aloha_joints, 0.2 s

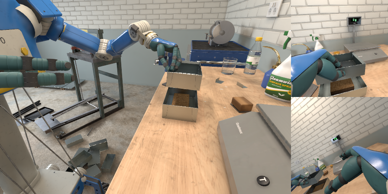R joints -15 42 25 138 70 -39 63, 473 -274 239, 48 85 -23, 87 -45 19, 96, tips 15 -12 123, 21 106 124, 4 106 125. L joints 43 41 -28 100 49 -54 57, 678 75 151, 17 -62 -76, -98 -3 -19, 0, tips 16 -40 124, 21 -51 126, 5 -52 124. Torso joints 608. Camera 664 -490 309, -13 89 -44, 99 14 -1
[0.755, 0.722, -0.489, 1.737, 0.856, -0.942, 0.998, 0.00, 0.016, -0.040, 0.124, 0.021, -0.051, 0.126, 0.005, -0.052, 0.124, -0.259, 0.734, 0.440, 2.406, 1.228, -0.686, 1.100, 1.00, 0.015, -0.012, 0.123, 0.021, 0.106, 0.124, 0.004, 0.106, 0.125, 0.608]

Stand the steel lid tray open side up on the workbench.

[0.777, 0.666, -0.516, 1.747, 0.779, -0.969, 1.055, 0.01, 0.019, -0.068, 0.110, 0.019, -0.030, 0.114, 0.005, -0.045, 0.120, -0.260, 0.734, 0.441, 2.405, 1.232, -0.684, 1.096, 1.00, 0.015, -0.012, 0.123, 0.021, 0.106, 0.124, 0.004, 0.106, 0.125, 0.608]
